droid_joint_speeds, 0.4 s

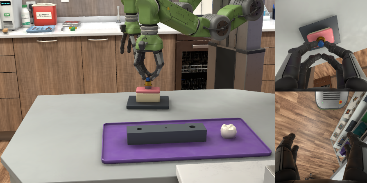R joints -9 -58 94 77 120 148 39, 357 -153 108, 0 0 -100, 0 100 0, 126, tips 18 -74 147, 18 74 147, -18 74 147, -18 -74 147. L joints 2 -22 77 60 67 -156 -164, 469 209 106, 0 0 -100, 65 -76 0, 13, tips 18 13 147, 18 -16 147, -18 -5 145, -18 8 145. Torso joints 772. Base. Camera 1073 1292 449, -43 -85 -31, -89 46 -1

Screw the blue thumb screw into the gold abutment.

[0.00, -0.01, 0.00, 0.01, 0.00, 0.00, 0.00, 0.00, 0.000, 0.000, 0.000, 0.000, 0.000, 0.000, 0.000, 0.000, 0.000, 0.000, 0.000, 0.000, -0.02, -0.02, 0.17, -0.24, -0.20, 0.24, 0.83, 0.82, 0.000, 0.016, 0.000, 0.000, -0.016, 0.001, 0.000, -0.025, 0.004, 0.000, 0.020, 0.004, 0.000, 0.000, 0.000, 0.000]
